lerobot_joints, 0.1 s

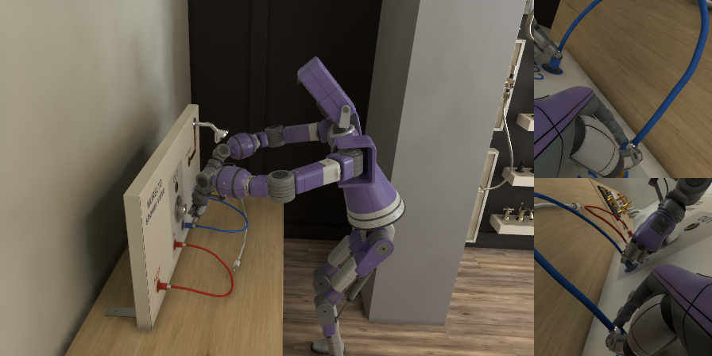R joints 96 24 -83 62 118 -37 -80, 647 14 959, 43 24 -87, -1 97 26, 1, tips 20 33 123, 20 54 125, 6 44 67, -10 41 59. L joints 106 40 -89 66 91 -60 -79, 647 253 957, 44 38 -82, 0 91 42, 0, tips 25 -39 123, 16 -64 125, 7 -43 66, -10 -41 58. Torso joints 458. Base. Camera 323 1799 1875, 2 -91 -42, -100 -4 3
{"right_j1.pos": 96.4, "right_j2.pos": 23.6, "right_j3.pos": -82.6, "right_j4.pos": 62.3, "right_j5.pos": 117.6, "right_j6.pos": -37.3, "right_j7.pos": -80.3, "right_grip.pos": 1, "right_thumb_x.pos": 19.7, "right_thumb_y.pos": 33.0, "right_thumb_z.pos": 123.2, "right_index_x.pos": 20.1, "right_index_y.pos": 54.1, "right_index_z.pos": 125.4, "right_middle_x.pos": 5.9, "right_middle_y.pos": 44.0, "right_middle_z.pos": 66.8, "right_ring_x.pos": -9.8, "right_ring_y.pos": 40.6, "right_ring_z.pos": 58.9, "left_j1.pos": 105.9, "left_j2.pos": 40.3, "left_j3.pos": -89.3, "left_j4.pos": 66.5, "left_j5.pos": 91.1, "left_j6.pos": -59.9, "left_j7.pos": -78.7, "left_grip.pos": 0, "left_thumb_x.pos": 25.4, "left_thumb_y.pos": -38.8, "left_thumb_z.pos": 123.1, "left_index_x.pos": 16.1, "left_index_y.pos": -63.6, "left_index_z.pos": 125.0, "left_middle_x.pos": 6.6, "left_middle_y.pos": -43.4, "left_middle_z.pos": 66.5, "left_ring_x.pos": -9.8, "left_ring_y.pos": -40.7, "left_ring_z.pos": 58.4, "t1.pos": 457.9, "forward.pos": 0.0, "left.pos": 0.0, "turn_left.pos": 0.0}

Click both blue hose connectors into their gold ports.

{"right_j1.pos": 96.0, "right_j2.pos": 21.5, "right_j3.pos": -80.8, "right_j4.pos": 56.8, "right_j5.pos": 118.7, "right_j6.pos": -39.1, "right_j7.pos": -84.0, "right_grip.pos": 0, "right_thumb_x.pos": 17.0, "right_thumb_y.pos": 48.6, "right_thumb_z.pos": 118.1, "right_index_x.pos": 19.6, "right_index_y.pos": 35.0, "right_index_z.pos": 116.4, "right_middle_x.pos": 5.9, "right_middle_y.pos": 44.0, "right_middle_z.pos": 64.6, "right_ring_x.pos": -9.8, "right_ring_y.pos": 41.6, "right_ring_z.pos": 56.9, "left_j1.pos": 105.7, "left_j2.pos": 37.9, "left_j3.pos": -88.7, "left_j4.pos": 61.8, "left_j5.pos": 91.7, "left_j6.pos": -59.4, "left_j7.pos": -81.2, "left_grip.pos": 0, "left_thumb_x.pos": 16.8, "left_thumb_y.pos": -54.8, "left_thumb_z.pos": 117.1, "left_index_x.pos": 18.1, "left_index_y.pos": -46.3, "left_index_z.pos": 119.4, "left_middle_x.pos": 6.6, "left_middle_y.pos": -43.4, "left_middle_z.pos": 63.5, "left_ring_x.pos": -9.8, "left_ring_y.pos": -41.5, "left_ring_z.pos": 57.0, "t1.pos": 458.1, "forward.pos": 0.3, "left.pos": 0.1, "turn_left.pos": 0.0}
